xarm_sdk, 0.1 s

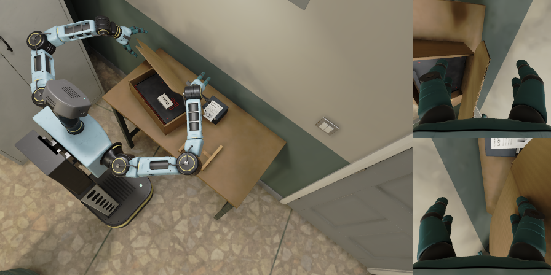R 600 -201 284, 58 31 -75, -81 12 -58, 112, tips 19 -66 131, 19 66 131, -19 63 132, -19 -66 131. L 597 201 284, 59 -29 -75, 80 13 58, 112, tips 19 66 131, 19 -66 131, -19 -66 131, -19 66 131. Base. Camera -48 -627 1486, 35 17 -92, 62 -77 10
right.set_servo_cartesian([600.0, -200.5, 283.5, -142.6, 18.4, -84.5])
right.set_gripper_position(850)
right.move_thumb(18.6, -66.2, 130.9)
right.move_index(18.6, 66.2, 131.1)
right.move_middle(-18.6, 63.2, 132.1)
right.move_ring(-18.6, -66.2, 130.8)
left.set_servo_cartesian([597.1, 200.9, 283.9, 142.3, 18.2, 85.6])
left.set_gripper_position(850)
left.move_thumb(18.6, 66.1, 131.0)
left.move_index(18.6, -66.3, 131.2)
left.move_middle(-18.6, -66.3, 131.2)
left.move_ring(-18.6, 66.1, 130.8)
base.move(0.0, 0.0, 0.0)

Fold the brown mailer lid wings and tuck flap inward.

right.set_servo_cartesian([604.7, -194.6, 276.0, -146.9, 25.8, -80.9])
right.move_thumb(18.6, -66.4, 130.8)
right.move_index(18.6, 65.7, 131.0)
right.move_middle(-18.6, 68.8, 130.1)
right.move_ring(-18.6, -66.2, 130.7)
left.set_servo_cartesian([601.6, 194.0, 276.0, 146.7, 25.9, 81.6])
left.set_gripper_position(848)
left.move_index(18.6, -66.4, 131.2)
left.move_middle(-18.6, -66.2, 131.3)
left.move_ring(-18.6, 65.6, 130.8)
base.move(0.1, -0.1, 0.0)
